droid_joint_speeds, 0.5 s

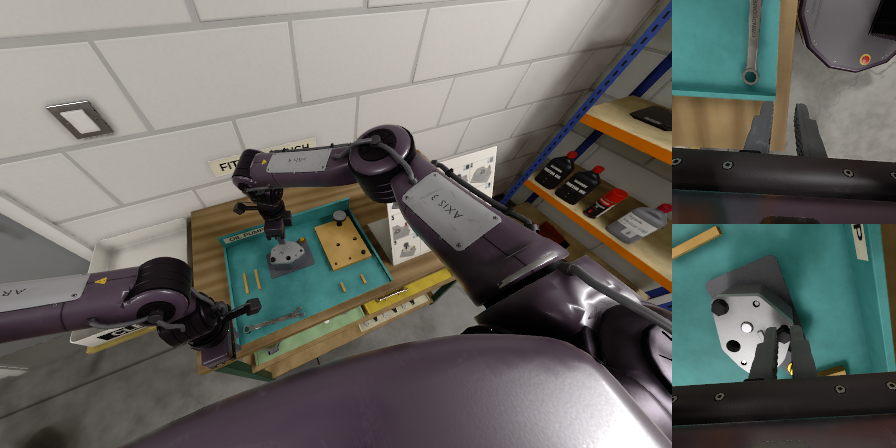R joints 90 -7 -117 52 -68 16 72, 556 30 896, -1 0 -100, 98 -18 -1, 11. L joints 97 49 -124 134 -65 -17 -95, 292 180 898, 0 0 -100, -100 -9 0, 20. Torso joints 786. Base. Camera 128 -20 1489, 58 -18 -79, -29 -96 0

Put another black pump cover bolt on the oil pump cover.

[-0.03, -0.01, -0.01, -0.02, 0.02, -0.01, -0.01, 1.00, 0.00, 0.00, 0.00, 0.00, 0.00, 0.00, 0.00, 0.82, 0.000, 0.000, 0.000, 0.000]
